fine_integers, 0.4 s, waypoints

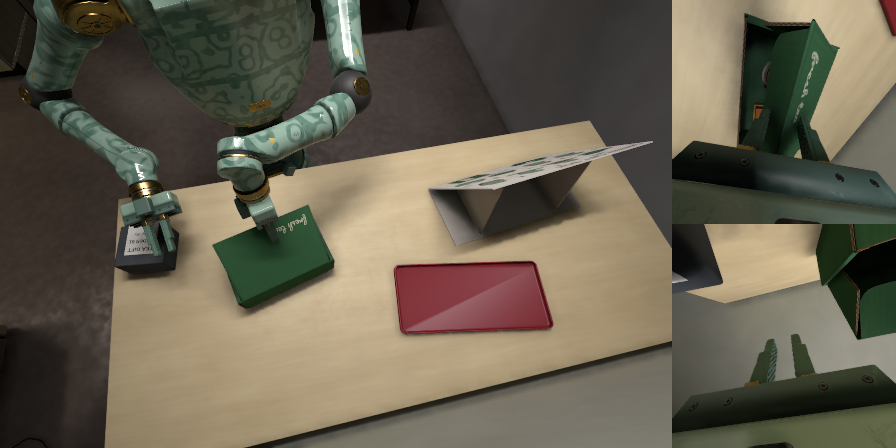R 429 -330 162, 97 -4 -25, 5 100 3, 22. L 482 -92 167, 30 1 -95, 95 3 30, 39. Base. Camera 785 -77 853, -34 17 -92, 41 91 2
42935,-33021,16217,701,18211,-66,2159,48156,-9243,16696,20309,20884,3165,3918,0,0,0

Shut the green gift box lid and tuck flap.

43064,-33625,16608,717,18206,-100,2159,46438,-9273,13729,19663,20209,4270,3619,6,-2,1
